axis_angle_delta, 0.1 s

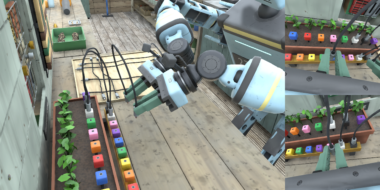R 689 -8 165, 83 -10 -55, -12 -99 0, 13. L 722 127 208, 78 -34 -53, -40 -92 0, 13. Base. Camera 970 616 577, -40 -76 -52, -88 47 0

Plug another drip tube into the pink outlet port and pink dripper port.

right position: 1.9 0.8 -0.9; rotation: -0.13 -0.99 0.00 4.3; gripper: 0.0
left position: 5.0 -2.3 -0.3; gripper: 0.0
base: 0.0 0.0 0.0
